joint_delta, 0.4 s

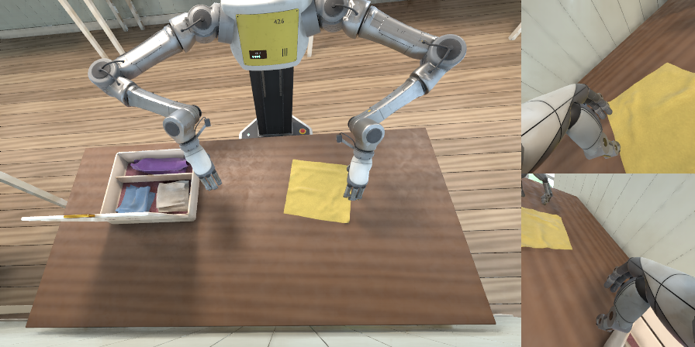R joints 52 74 -62 130 51 -57 51, 581 -232 155, -1 0 -100, 89 45 0, 53, tips 13 16 134, 25 85 135, 6 86 135, -11 85 132. L joints 55 72 -79 120 34 -51 71, 616 271 75, 0 0 -100, -98 20 0, 53, tips 13 -16 134, 25 -85 135, 6 -85 135, -11 -86 131. Torso joints 714. Base. Camera 997 13 999, -44 -7 -89, 2 100 -9

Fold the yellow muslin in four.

R518369470512373331699499t500500500i500499500m500499500r500500500 L496495499494495503501501t500500500i500500500m500500500r500500500 B500500500
